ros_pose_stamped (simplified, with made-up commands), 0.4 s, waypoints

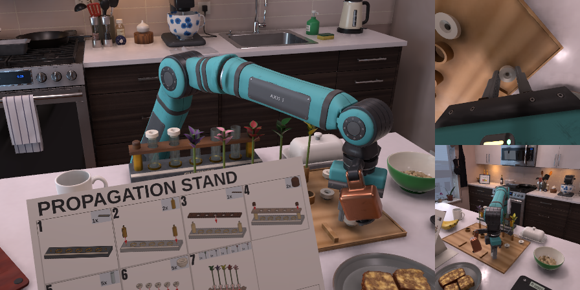R 739 489 34, 0 0 -100, 54 84 0, 32. Camera 1488 79 582, -90 14 -42, 15 99 -1
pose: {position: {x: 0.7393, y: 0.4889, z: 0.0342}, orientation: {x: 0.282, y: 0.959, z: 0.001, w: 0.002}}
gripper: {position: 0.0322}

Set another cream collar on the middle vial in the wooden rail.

pose: {position: {x: 0.6781, y: 0.4331, z: 0.1411}, orientation: {x: 0.321, y: 0.947, z: 0.001, w: 0.002}}
gripper: {position: 0.0263}
